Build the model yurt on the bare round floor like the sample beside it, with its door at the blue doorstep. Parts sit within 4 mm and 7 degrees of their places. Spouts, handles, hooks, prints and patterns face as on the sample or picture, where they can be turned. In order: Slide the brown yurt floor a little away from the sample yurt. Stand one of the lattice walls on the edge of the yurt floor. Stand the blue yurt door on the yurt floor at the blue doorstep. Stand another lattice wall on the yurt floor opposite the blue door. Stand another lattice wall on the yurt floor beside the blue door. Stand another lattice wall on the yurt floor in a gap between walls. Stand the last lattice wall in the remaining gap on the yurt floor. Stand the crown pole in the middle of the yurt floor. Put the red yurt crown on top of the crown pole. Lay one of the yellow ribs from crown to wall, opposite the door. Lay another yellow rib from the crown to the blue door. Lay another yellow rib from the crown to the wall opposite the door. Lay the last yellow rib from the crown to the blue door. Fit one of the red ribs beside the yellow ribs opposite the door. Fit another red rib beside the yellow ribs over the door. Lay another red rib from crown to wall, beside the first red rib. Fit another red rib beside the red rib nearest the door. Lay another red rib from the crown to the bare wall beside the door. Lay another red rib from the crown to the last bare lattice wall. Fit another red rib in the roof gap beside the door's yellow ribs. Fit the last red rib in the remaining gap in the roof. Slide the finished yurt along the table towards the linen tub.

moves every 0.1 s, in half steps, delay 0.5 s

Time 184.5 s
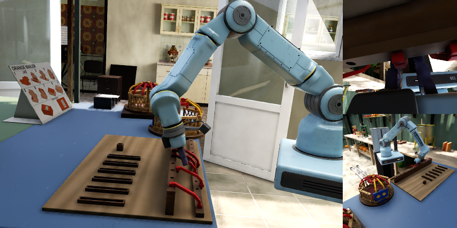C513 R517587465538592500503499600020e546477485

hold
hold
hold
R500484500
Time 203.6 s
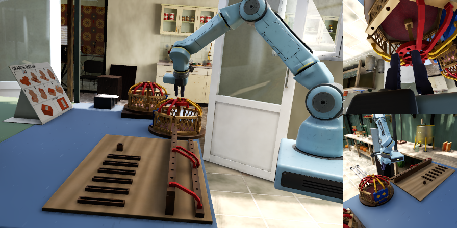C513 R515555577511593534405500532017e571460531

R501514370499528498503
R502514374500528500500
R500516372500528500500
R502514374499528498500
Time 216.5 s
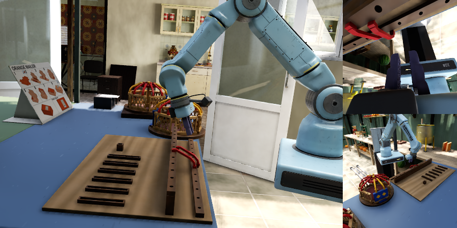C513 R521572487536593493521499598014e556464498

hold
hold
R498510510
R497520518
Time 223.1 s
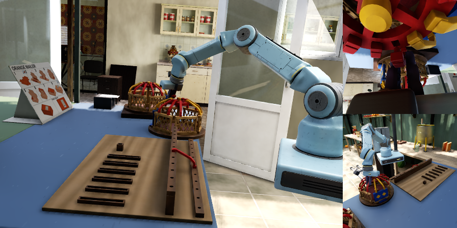C513 R503565623480594529416499446009e577487566

hold
hold
R500502500499500498510
R500502500499500498508
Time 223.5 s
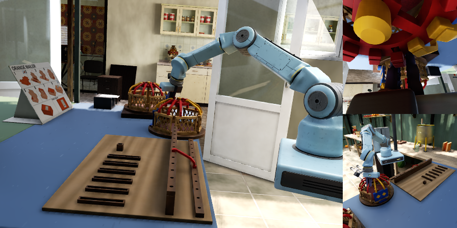C513 R503567623480594529416499446009e577488566

R500500500
hold
hold
hold
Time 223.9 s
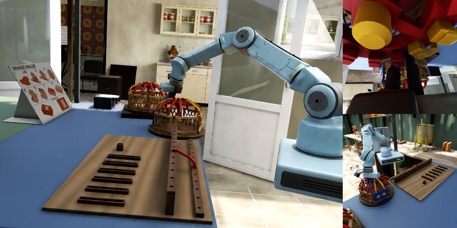C513 R503568623480594529416499446009e577489566

hold
R503492500
R504482502
R504464502e513488499
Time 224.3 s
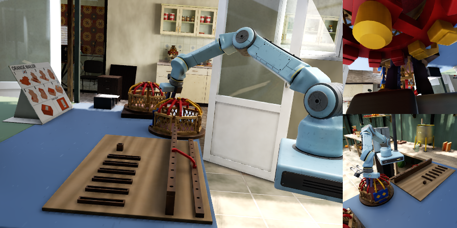C513 R503568623481594528416499446017e577489566

R502450499500502500500
R503440479500510500500
R502442453500520500500
R507462420500532500500
R510486396501544502500
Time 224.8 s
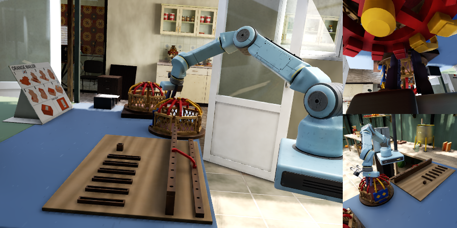C513 R504565623481594528416499446017e577488566

R511506382501550502500
R511516379500552500500
R513520380500552500500
R513518380502552499500
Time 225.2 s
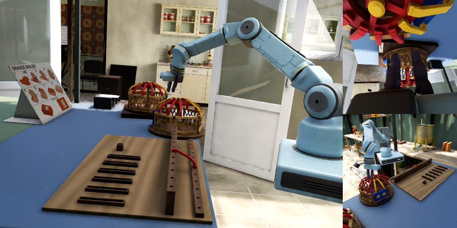C513 R505553616484594530411499455017e579480562

R513518380502552499500
R511520382500552500500
R511520379500552500500
R512520376500552500503
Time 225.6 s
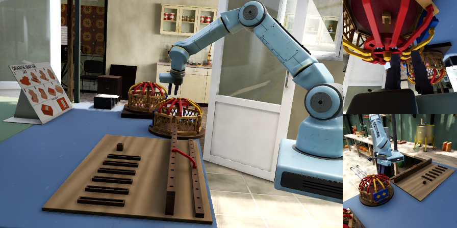C513 R507555591495594535401499490017e575467545

R511520379499550498500
R511520379499550498500
R511520379500550500500
R510520377500550500500
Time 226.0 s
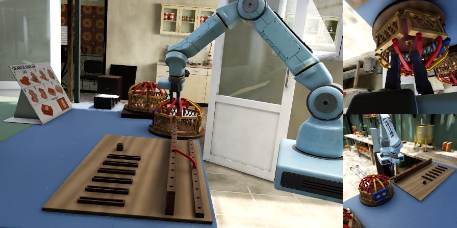C513 R510559565509593535404499529017e569462529

R511520379499552498500
R510518380499550498500e479510460
R510518377499550498500e480510462
R511520379499550498500
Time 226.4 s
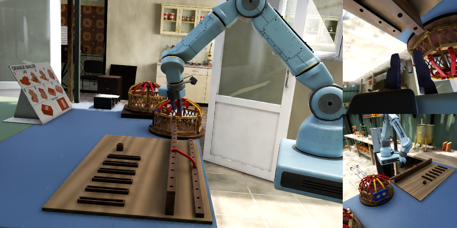C513 R513563538522593529422499562020e563461516

R510520380499550498500
R508520384499548498500
R507518398499542498500
R506520415500534500500
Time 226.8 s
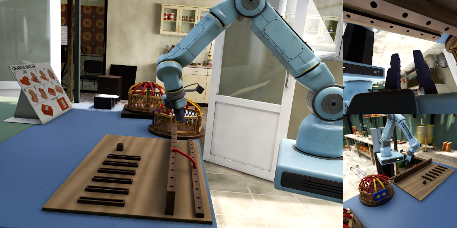C513 R515567511532593519451500587020e559462505

R505522435500526500500
R503522455499518498500
R500518479
R499512493500502500500
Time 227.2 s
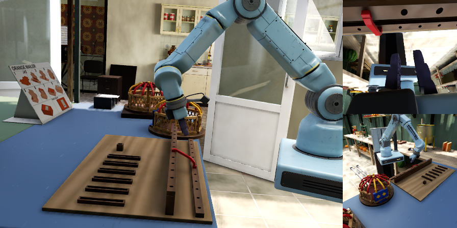C513 R518571486537593506485500599020e555465496

hold
hold
hold
R500500500
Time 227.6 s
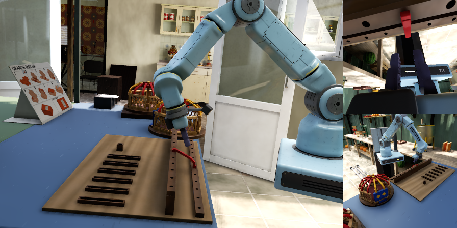C513 R518576474539592499503500600020e552467490

R501502502
R499510508
R496520517498500501500
R494530518
R496534514
R498534510
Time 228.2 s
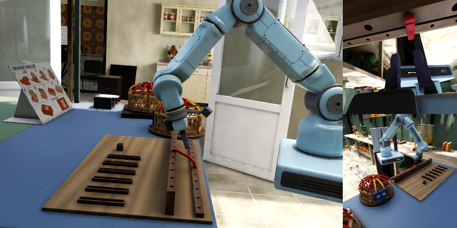C513 R518577473538592499503500600020e551468489

R500530506
R500520503
R498510501
R501504502
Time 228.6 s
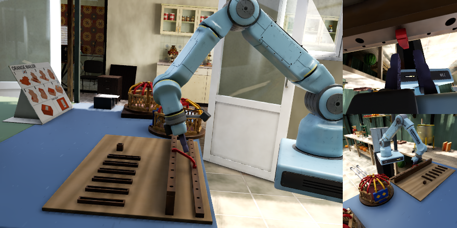C513 R518582476538593499503500600020e550471491

hold
hold
R500500500500502500480
hold
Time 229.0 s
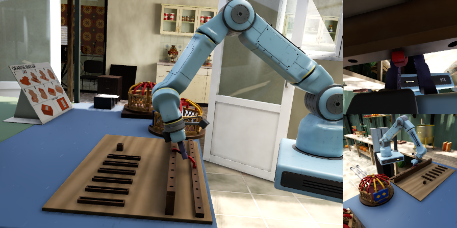C513 R517587477538593499503500600020e547475492

hold
hold
hold
hold
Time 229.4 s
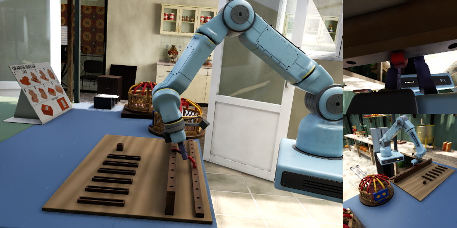C513 R518587477538593499503500600020e547475492

hold
hold
R500484500
R500468506
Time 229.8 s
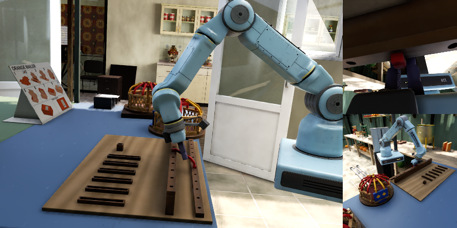C513 R518588477538593498504500600009e547475492

R501462531500506500500
R504462563500516500500
R506466593500522500500
R507470608500526500500
R506474617500528500500
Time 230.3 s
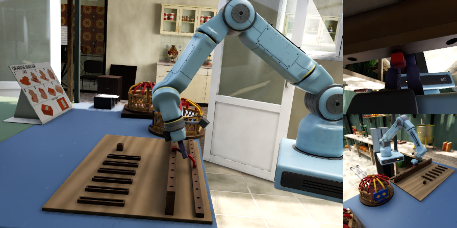C513 R518584478538593498504500600009e548473492

R506474622500528500500
R506474619499530498500
R504476621499530498500
R506476619500528500500
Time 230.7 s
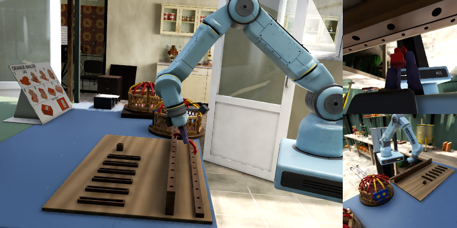C513 R519577496537593493519500598009e553467503

R507476621500528500500
R506476619500530500500
R504478618500530500500
R506476617500528500500
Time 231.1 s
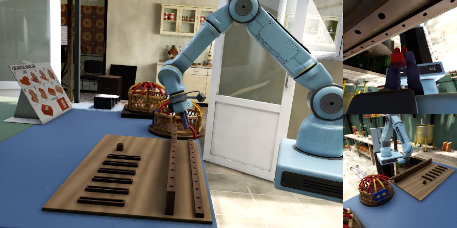C513 R520572519535592485538501593009e557465514

R506476619500528500500
R504476618500528500500
R505480612500528500500
R503482601500524500500
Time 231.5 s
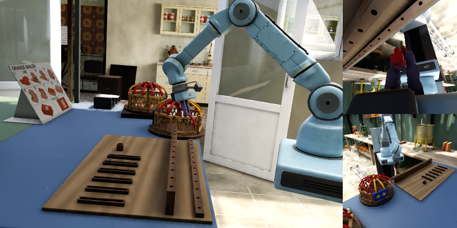C513 R521566548530592477559501580009e562467530

R504488587500520500500
R504500565500516500500
R502508548500512500500
R500510527500506500500
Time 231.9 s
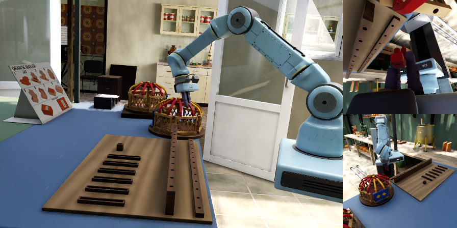C513 R522561571526592471573501568009e564472539

R499508508
R500506500
hold
hold
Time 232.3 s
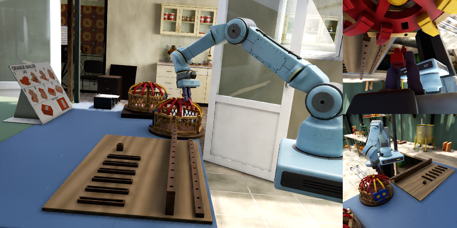C513 R523560588521592468582501557009e565480550

hold
R500502497
R503506495501502502500
R505508493503502500500
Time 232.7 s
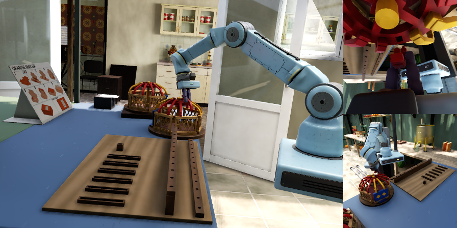C513 R523561590521592467583501556009e565483552

R506508495503500500500
R503508495503500500500
R503508495503500500500
R503508495503500500500
R502510496
